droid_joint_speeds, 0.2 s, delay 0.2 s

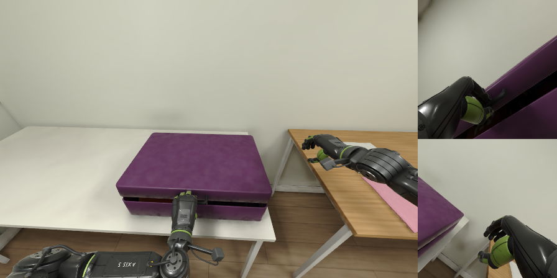R joints 33 75 -32 112 42 -39 40, 554 -373 306, 47 3 -88, 88 8 47, 34, tips 15 22 125, 21 71 125, 4 71 125, -12 72 122, -27 73 109. L joints 37 32 -89 121 -46 -87 88, 443 58 173, 73 0 -69, -69 4 -73, 0, tips 15 -36 124, 20 -49 125, 4 -49 124, -13 -50 122, -28 -50 109. Torso joints 473. Base. Head 0 36. Camera 112 -2 697, 81 0 -59, 0 -100 0

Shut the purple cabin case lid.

[0.00, 0.00, 0.00, 0.00, 0.00, 0.00, 0.00, 0.64, 0.000, 0.000, 0.000, 0.000, 0.000, 0.000, 0.000, 0.000, 0.000, 0.000, 0.000, 0.000, 0.000, 0.000, 0.000, -0.03, 0.00, -0.01, -0.05, -0.04, 0.03, 0.04, 1.00, 0.000, 0.000, 0.000, 0.000, 0.000, 0.000, 0.000, 0.000, 0.000, 0.000, 0.000, 0.000, 0.000, 0.000, 0.000, 0.000, 0.000, 0.000, 0.00, 0.00, 0.00]
